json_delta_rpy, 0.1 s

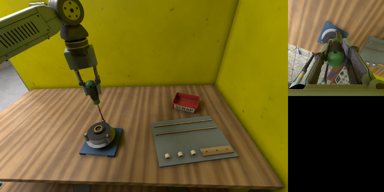R 692 170 248, 0 0 -100, 65 -76 0, 31. Base. Camera 359 -165 511, 75 30 -58, 33 -94 -6

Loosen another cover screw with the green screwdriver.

{"arm": {"position": {"x": 0.8, "y": -0.4, "z": 0.0}, "rotation": {"roll": -0.1, "pitch": -0.1, "yaw": 12.5}, "grip": 0.18}}
